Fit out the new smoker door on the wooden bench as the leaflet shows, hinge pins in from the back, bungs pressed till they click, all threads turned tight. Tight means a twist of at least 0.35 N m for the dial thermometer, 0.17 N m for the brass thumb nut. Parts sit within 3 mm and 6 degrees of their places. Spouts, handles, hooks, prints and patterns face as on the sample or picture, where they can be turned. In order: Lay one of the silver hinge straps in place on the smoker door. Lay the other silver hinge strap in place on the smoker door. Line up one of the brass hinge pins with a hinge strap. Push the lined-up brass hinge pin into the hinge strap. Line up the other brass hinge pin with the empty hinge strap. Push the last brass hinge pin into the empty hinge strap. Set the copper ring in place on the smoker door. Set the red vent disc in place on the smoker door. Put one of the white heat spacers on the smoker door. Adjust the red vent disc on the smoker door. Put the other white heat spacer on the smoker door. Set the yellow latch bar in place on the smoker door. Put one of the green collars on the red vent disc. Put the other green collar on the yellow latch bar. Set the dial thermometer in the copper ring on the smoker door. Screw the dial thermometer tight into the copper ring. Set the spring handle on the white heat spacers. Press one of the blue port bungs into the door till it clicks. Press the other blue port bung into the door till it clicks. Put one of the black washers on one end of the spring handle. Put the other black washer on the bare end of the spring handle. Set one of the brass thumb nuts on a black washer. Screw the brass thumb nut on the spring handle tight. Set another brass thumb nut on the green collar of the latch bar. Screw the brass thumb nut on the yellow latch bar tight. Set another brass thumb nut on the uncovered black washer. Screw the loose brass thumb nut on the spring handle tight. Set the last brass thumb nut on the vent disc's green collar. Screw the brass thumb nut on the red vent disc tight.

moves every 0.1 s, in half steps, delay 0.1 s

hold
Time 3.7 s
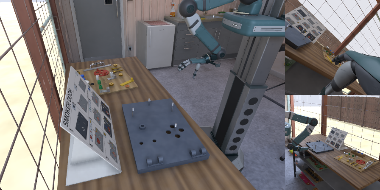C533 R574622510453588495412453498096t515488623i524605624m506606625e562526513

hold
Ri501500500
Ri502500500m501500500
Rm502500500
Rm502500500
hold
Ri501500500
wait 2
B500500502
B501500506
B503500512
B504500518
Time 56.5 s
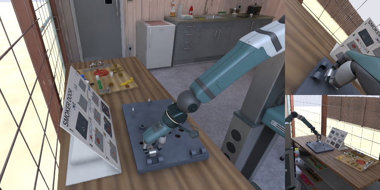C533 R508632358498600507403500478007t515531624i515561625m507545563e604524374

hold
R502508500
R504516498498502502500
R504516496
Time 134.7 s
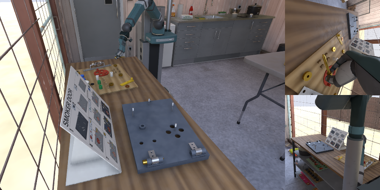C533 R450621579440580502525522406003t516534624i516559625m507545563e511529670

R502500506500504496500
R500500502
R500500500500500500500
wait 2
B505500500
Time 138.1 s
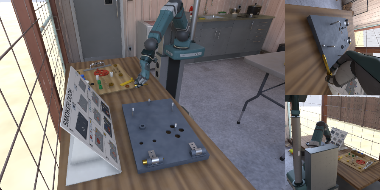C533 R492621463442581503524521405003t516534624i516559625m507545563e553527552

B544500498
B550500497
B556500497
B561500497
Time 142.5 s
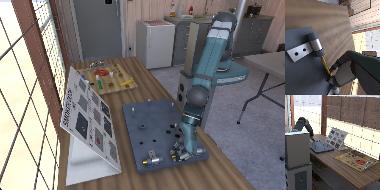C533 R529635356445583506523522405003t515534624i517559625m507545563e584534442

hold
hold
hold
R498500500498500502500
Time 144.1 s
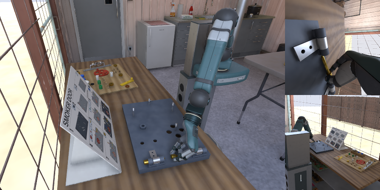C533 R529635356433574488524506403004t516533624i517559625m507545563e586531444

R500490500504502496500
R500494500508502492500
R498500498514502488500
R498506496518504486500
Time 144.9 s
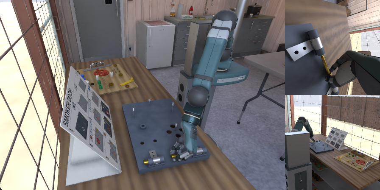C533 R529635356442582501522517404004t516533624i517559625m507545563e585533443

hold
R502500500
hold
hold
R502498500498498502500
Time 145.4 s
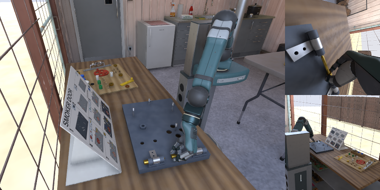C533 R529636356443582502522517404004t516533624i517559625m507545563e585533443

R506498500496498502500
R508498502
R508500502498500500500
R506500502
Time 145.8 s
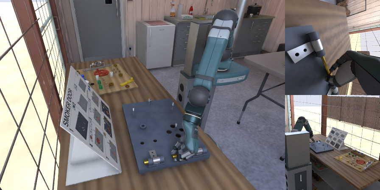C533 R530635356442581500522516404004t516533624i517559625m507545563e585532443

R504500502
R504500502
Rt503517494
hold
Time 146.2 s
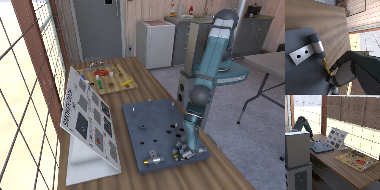C533 R531635356442581499522515404004t516533624i517559625m507545563e586531444

hold
R504500500498500500500
R508500502
R512500502
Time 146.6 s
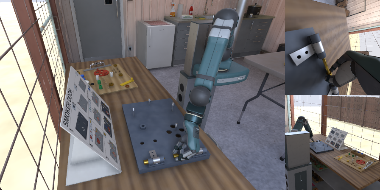C533 R531636356442581499522514404004t517533624i517559625m507545563e586531444

R514500502500500498500
R514500504
R514498504498500498500
R516498504
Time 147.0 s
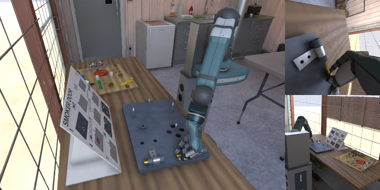C533 R534636357443582498523514404004t517533624i517559625m507545563e587530444

R518500504498500500500
R518500504498500500500
R516500504498500498500t502513496i501487495
R510500502t500504499i500496499
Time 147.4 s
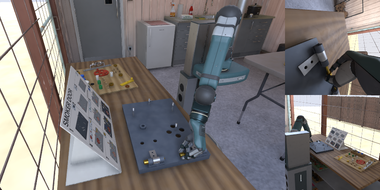C533 R538636358443582497523512403004t517533624i517559625m507545563e589528445

Rt500499500i500501500
Rt500497500i500503500
Rt500497500i500504500
hold
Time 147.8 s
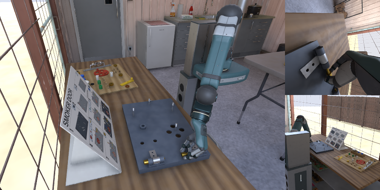C533 R539636358443582497523512403008t516531625i517561625m507545563e589528445

Rm500499502
Rt499500500i499501500m500499506
Rm500498507
Rm500498505
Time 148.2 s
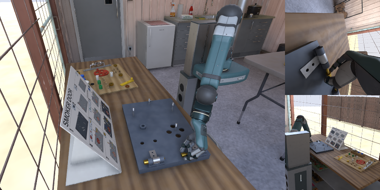C533 R539636358443582497523512403010t516529625i516564626m507544566e589528445

Rm500500505
hold
Rm499501504
hold
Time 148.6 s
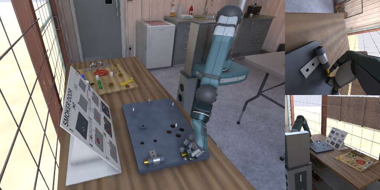C533 R539636358443582497523512403009t516529625i516564626m507543572e589528445

hold
R488498498500502500500
R478496496
R476496494500504500500
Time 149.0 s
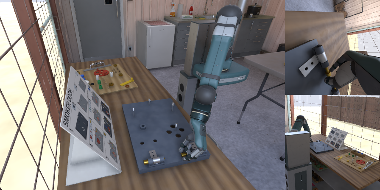C533 R537635358443582497522512403009t516529625i516564626m506543574e589528445

R478496496
R482498506500502500500
R486500516500504500500
R490500518
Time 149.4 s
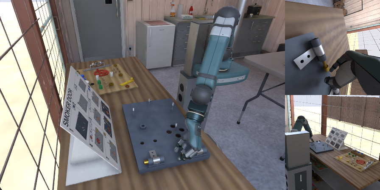C533 R533635358443582499520512403009t516529625i516564626m506543574e587529445

R492500516
R500500510
R510500506
R518500506500498500500
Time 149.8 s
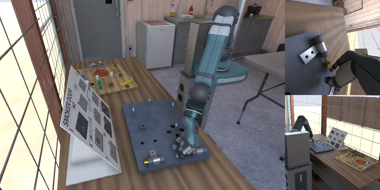C533 R533635361443582499519512402009t516529625i516564626m506543574e587528446

R520500506
R520500504500498500500
R520500504500498500500
R520500504500498500500i499500500
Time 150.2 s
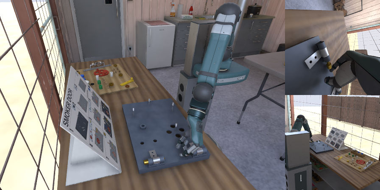C533 R536635362443582498520511403009t516529625i516564626m506543574e588527447

R520500504500496500500
R516500504
R512500502
hold
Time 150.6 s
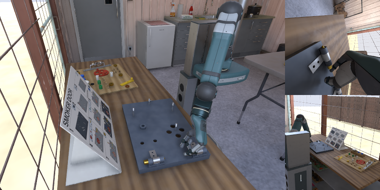C533 R540635363443582497522511403010t516529625i515565626m506543574e590525448

R500500500
R494498500
R486494498500502500500
R484484496
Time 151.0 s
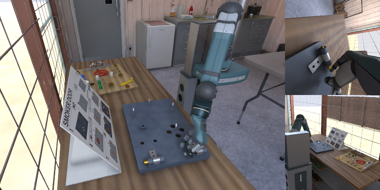C533 R539634363443582497521511403010t516529625i515565626m506543574e590525448

R486476496500502500500
R492476498
R496480500
hold
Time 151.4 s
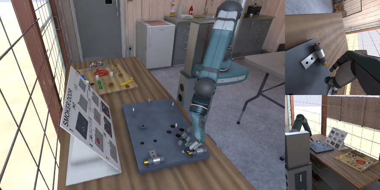C533 R537629362443582498520511403010t516529625i515565626m506543574e590524449

R500498500
hold
hold
R500494500
R500490500
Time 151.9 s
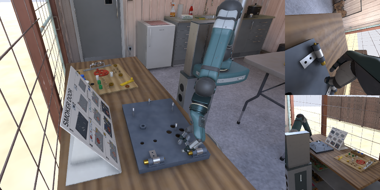C533 R537629362443582498520511403010t516529625i515565626m506543574e590523449

R500488500
R500490500
hold
hold
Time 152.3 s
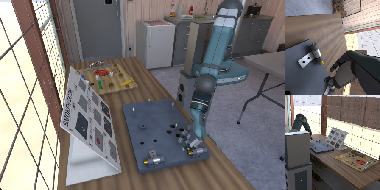C533 R537627362443582498520511403010t516529625i515565626m506543574e590522450

hold
Rt500499500i500502500
Rt499490502i499512502
Rt499476502i499527502
Rt500465499i500533499
Rt500468497i501528496
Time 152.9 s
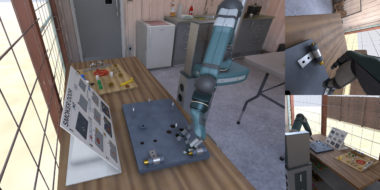C533 R537627362443582498520511403035t515514627i514585628m506544574e590522450

hold
Rt500491498
hold
hold
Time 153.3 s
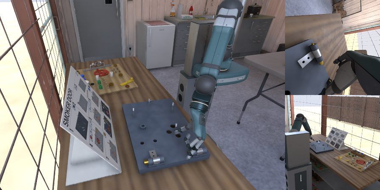C533 R537627362443582498520511403071t515488623i515604624m506544574e590522450

hold
hold
R496484508498506496500t500511501i500487501
R490470518496512492500
R475464542494524486500t500513500i500488499
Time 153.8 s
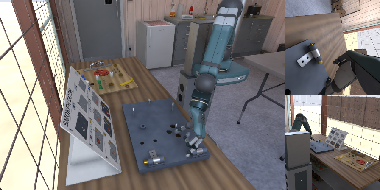C533 R536625363445583499518510402061t515494624i515596626m506544574e591522451

R461464563494534482500t500510496i500490489
R455478579492540480500t500512489i501488482
R450492587490542480500t501512484i501490485
R448498589490544480500t501510486i501491492
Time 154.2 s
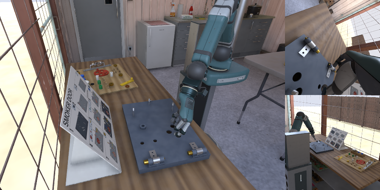C533 R528619380460591507488503401034t516512614i516578609m506544574e589515462

R446498589490544480500t501511492i500497498
R444498591490544482500t500504497i501495500
R444500593490544482500t500505499
R446500593490544484500
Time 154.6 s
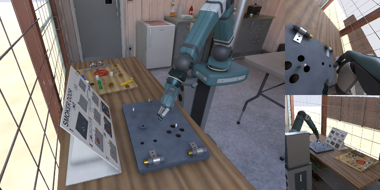C533 R517619400477597511456499410023t516520607i517572608m506544574e587511470

R446500593488546484500t500501500
R446500593488546484500i500497499m500500499
R446502595488546486500t500501500i499500500m501500500
R448510595488542488500
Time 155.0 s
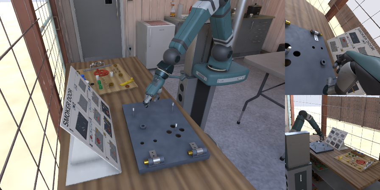C533 R508619417490599508430499428020t516522607i517570608m506544574e585510476

R448518593490540490500i500501500
R450528591492536492500
R452536587494530496500m499500500
R459538579496524498500
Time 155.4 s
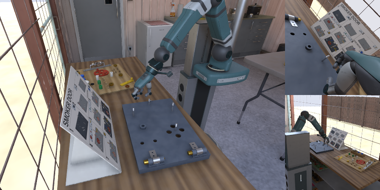C533 R497625438499600501411500454019t516523606i517570608m507544574e578511482

R465536567498520498500
R475528548500512500500
R485520530500506500500
R494508516
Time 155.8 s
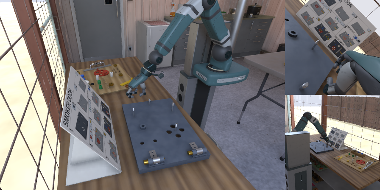C533 R491631448500600500407500464019t516523606i517570608m506543574e573514484

hold
hold
hold
R500500500500500500500 B499500500
B493500500
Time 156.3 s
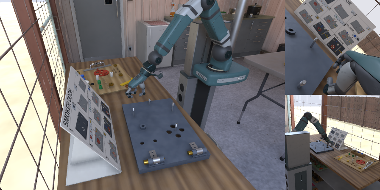C533 R491632450500600500407500464019t516523606i517570608m506543574e572514485

B482500501
B468500502
B457500503
B448500504
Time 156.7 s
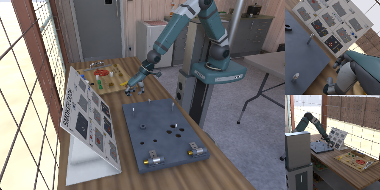C533 R488632459500600500407500464019t516523606i517570608m506543574e569514497

R500500500 B442500505
B439500505
B439500504
B443500504
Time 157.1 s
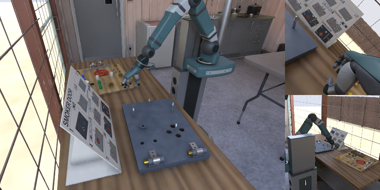C533 R482632479500600500407500463019t516523606i517570608m506543574e563514515

B449500504
B458500503
B469500502
B481500501
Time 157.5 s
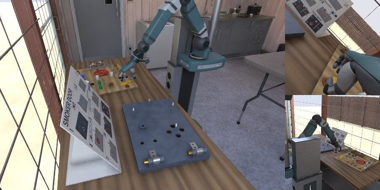C533 R475632501500600500407500462019t516523606i517570608m506543574e556514539

hold
hold
R502518494 B500500500
R502536494500498500500
